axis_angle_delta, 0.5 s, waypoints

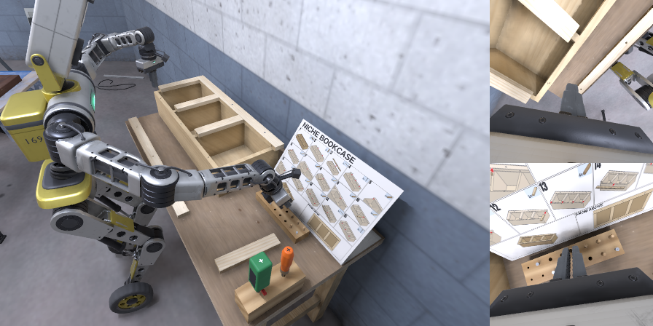R 637 -423 83, 50 0 -87, 1 -100 1, 6. L 330 299 254, -1 0 -100, -82 -57 1, 0. Base. Camera 267 -936 810, 29 69 -66, 93 -38 1

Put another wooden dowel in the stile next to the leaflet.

right position: -0.2 3.2 3.0; rotation: -0.49 -0.17 0.85 27.7; gripper: 0.0
left position: 0.0 0.0 0.0
